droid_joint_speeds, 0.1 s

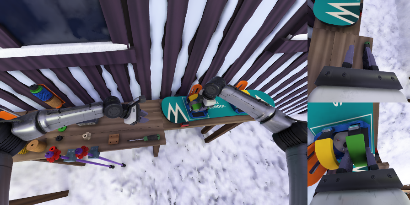R joints 69 53 -74 93 78 -90 -52, 551 -339 124, 0 0 -100, -100 0 0, 35. L joints 88 37 -101 109 105 -37 -29, 482 15 175, 0 -71 -71, -100 0 0, 26. Torso joints 304. Base. Head -6 55. Camera 232 -8 662, 57 -6 -82, -11 -99 0

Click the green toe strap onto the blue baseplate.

[-0.04, 0.00, -0.01, -0.01, -0.02, 0.04, -0.01, 1.00, 0.00, 0.00, 0.00, 0.00, 0.00, 0.00, 0.00, 0.72, 0.000, 0.000, 0.000, 0.00, 0.00, 0.00]
